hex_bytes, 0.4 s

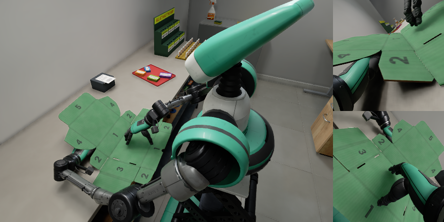R -112 710 626, 2 100 -2, -100 2 3, 96, tips 16 -11 123, 21 106 124, 4 104 126, -13 107 122, -28 104 102. L -339 775 608, 9 88 48, -18 48 -86, 30, tips 56 -104 74, 27 -144 97, 4 -153 102, -18 -145 98, -40 -121 88. Base. Camera 1594, 2 63 77, 100 -3 0

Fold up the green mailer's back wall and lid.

7F274F8CF83980F7F7001800800800800800800800800800800800800800800800800800800800800800B1880F803800800800800800800800800800800800800800800800800
